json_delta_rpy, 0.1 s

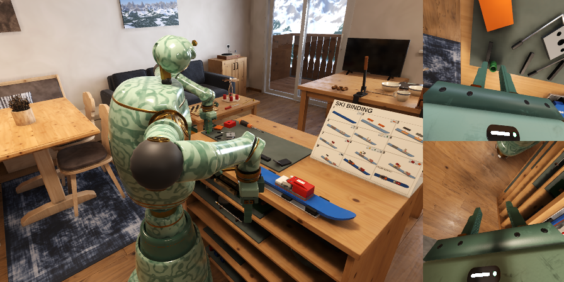R 282 -371 129, 0 0 -100, 17 98 0, 54. L 279 464 38, -1 0 -100, 50 -86 0, 27. Base. Camera 112 -943 653, 12 89 -44, 99 -15 -4

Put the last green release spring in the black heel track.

{"left": {"position": {"x": -1.0, "y": 0.5, "z": -1.4}}}
